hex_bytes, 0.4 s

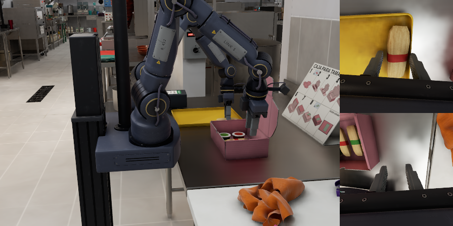R 257 404 1167, -3 97 26, 12 26 -96, 35. L 264 541 1715, -1 97 -24, -2 -24 -97, 51. Base. Camera 1366, -1 28 96, 100 2 0

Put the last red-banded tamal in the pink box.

800800800800800800AE2801804802800800800911800800800
